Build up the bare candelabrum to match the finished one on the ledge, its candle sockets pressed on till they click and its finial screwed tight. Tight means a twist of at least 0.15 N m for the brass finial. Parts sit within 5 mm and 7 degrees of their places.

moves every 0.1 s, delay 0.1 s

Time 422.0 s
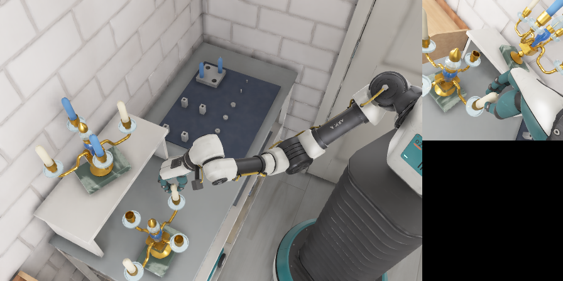C554 R467757388498600494401498510013t515533625i524560626m506561625r490542556l478541551e562744409

hold
R501500499
hold
Rt501507498i499496499m500497499
Rt500501500i500499500m500499500
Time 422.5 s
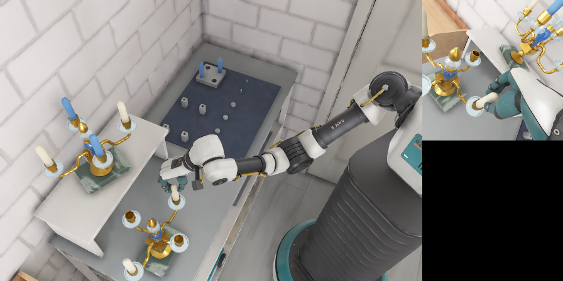C554 R467757388498600494401498510013t515532625i524559626m506560625r489543556l478541551e562744409

Rt500498500i500502500m500502500
Rt500496500i500504500m500504500
Rt500492499i500511499m500510500r500499502l500499501
Rt500489499i500514499m500514500l500499503
R502497500t500493499i500510499m500508500r500498506
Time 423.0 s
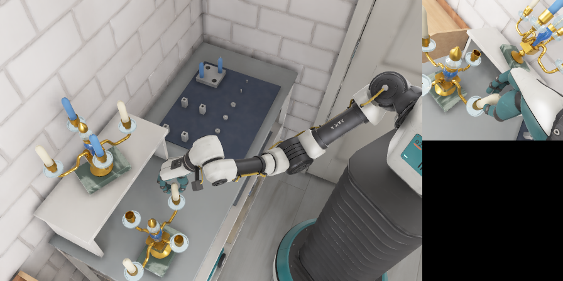C554 R467758388498600494401498510026t515525625i524567626m506567625r490542557l478541552e562744409

Rt500497500i500504500r500499504l501499505
hold
Rr500500502l500500503
Ri500499500r500500502l500500502
hold
R501495500r500500502l501500501
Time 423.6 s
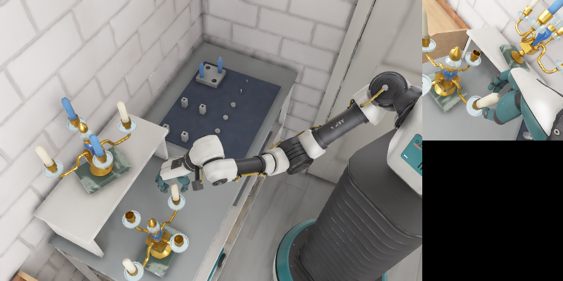C554 R467758388498600494401498510037t515520624i524573625m506573625r490541563l478540557e562744409

R502489500r500500502l501500501
R502481499
R502472499
R500466502l500500501
R498463507501499500500
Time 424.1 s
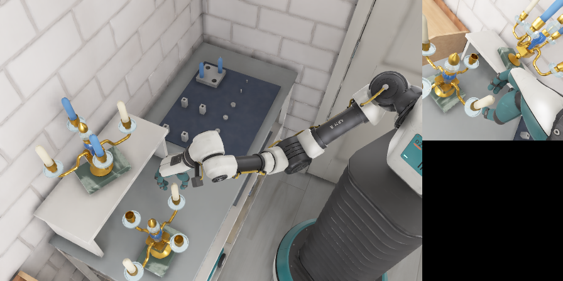C554 R467751388498600494401498510037t515520625i524573625m506573625r490541565l479539559e560742408

R495476514
R492503521501498499500
R490525526502498499500
R491534525502498499500
R495531520
